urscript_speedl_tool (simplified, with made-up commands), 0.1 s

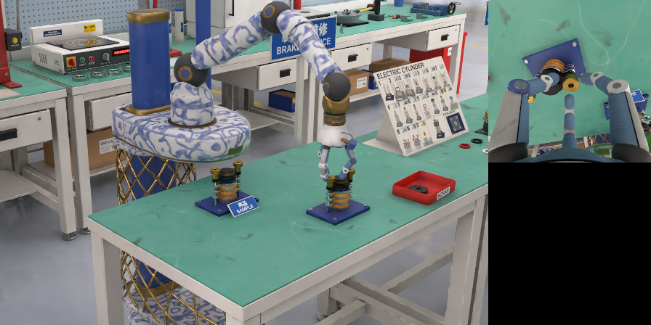R 251 717 1828, 0 100 0, -100 0 9, 39, tips 0 -28 146, 24 14 146, -24 14 146. Base. Camera 848, 0 35 94, 100 -1 0

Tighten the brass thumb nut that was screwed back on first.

speedl(in_tool([0.007, 0.014, -0.137, 0.00, 0.00, 0.00]), a=5)
rq_move(184)
set_thumb([0.000, 0.000, 0.000])
set_index([0.000, 0.000, 0.000])
set_middle([0.000, 0.000, 0.000])
set_base([0.000, 0.000, 0.00])
